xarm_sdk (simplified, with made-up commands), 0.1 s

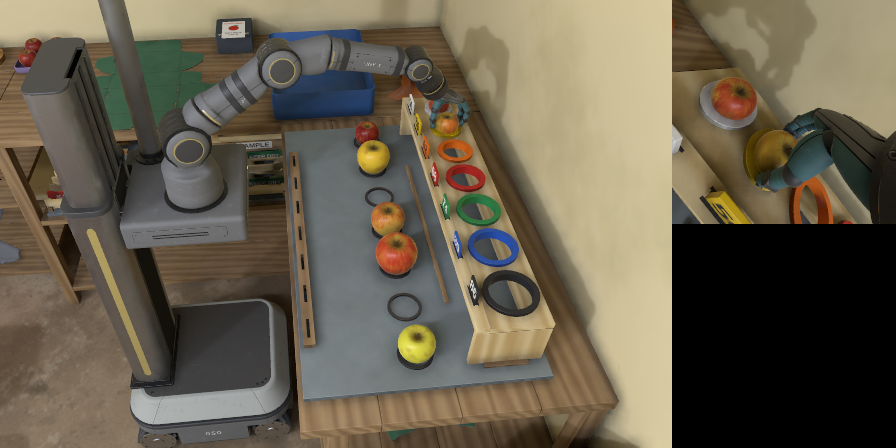R 687 121 145, 0 0 -100, 99 17 0, 57, tips 14 3 105, 17 73 105, 3 73 105. Base. Camera 279 -1105 1028, 7 71 -70, 99 -10 0
arm.set_servo_cartesian([686.9, 121.0, 145.0, 179.9, -0.2, 99.9])
arm.set_gripper_position(603)
arm.move_thumb(13.6, 3.0, 104.6)
arm.move_index(17.5, 72.8, 105.3)
arm.move_middle(3.3, 72.6, 105.3)
base.move(0.0, 0.0, 0.0)

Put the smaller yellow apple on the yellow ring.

arm.set_servo_cartesian([686.0, 120.8, 148.4, 180.0, -0.2, 99.9])
arm.set_gripper_position(647)
arm.move_thumb(13.7, 1.3, 104.6)
arm.move_index(17.5, 75.8, 105.3)
arm.move_middle(3.3, 74.8, 105.3)
base.move(0.0, -0.2, 0.0)
